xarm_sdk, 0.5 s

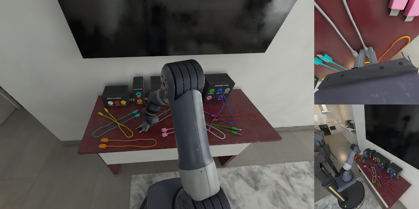R 467 175 15, -18 32 -93, -87 -49 0, 14. Base. Head -6 46. Camera 21 146 676, 69 -7 -72, -10 -100 0
arm.set_servo_cartesian([466.5, 175.1, 14.8, 180.0, 21.7, -60.6])
arm.set_gripper_position(111)
base.move(0.0, 0.0, 0.0)
head.move(-5.7, 45.7)

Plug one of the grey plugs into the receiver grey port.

arm.set_servo_cartesian([467.5, 169.6, 33.3, 179.9, 21.7, -61.7])
arm.set_gripper_position(0)
